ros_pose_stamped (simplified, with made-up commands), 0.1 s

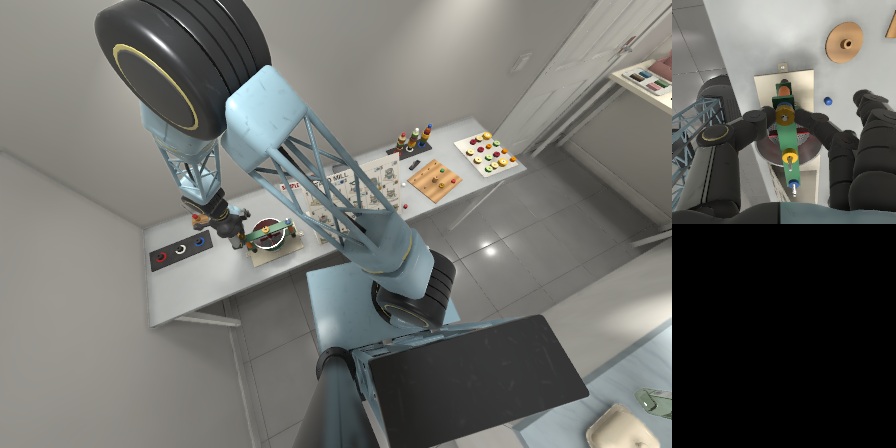R 429 471 180, 0 0 -100, 100 3 0, 19, tips 0 -21 175, 30 94 177, 0 21 177, -30 95 176. Base. Camera 2 190 982, 44 -10 -89, -22 -97 0
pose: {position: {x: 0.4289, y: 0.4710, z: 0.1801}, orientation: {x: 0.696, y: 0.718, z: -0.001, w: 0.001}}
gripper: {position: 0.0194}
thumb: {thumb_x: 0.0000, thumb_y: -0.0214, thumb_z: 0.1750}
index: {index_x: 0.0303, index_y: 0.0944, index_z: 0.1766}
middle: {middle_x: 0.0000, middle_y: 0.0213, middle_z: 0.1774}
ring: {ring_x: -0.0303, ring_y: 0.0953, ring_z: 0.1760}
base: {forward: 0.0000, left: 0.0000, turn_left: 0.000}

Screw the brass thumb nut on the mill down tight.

pose: {position: {x: 0.4291, y: 0.4708, z: 0.1809}, orientation: {x: 0.730, y: 0.683, z: -0.002, w: 0.001}}
gripper: {position: 0.0047}
thumb: {thumb_x: 0.0000, thumb_y: 0.0076, thumb_z: 0.1606}
index: {index_x: 0.0303, index_y: 0.0946, index_z: 0.1766}
middle: {middle_x: 0.0000, middle_y: -0.0243, middle_z: 0.1518}
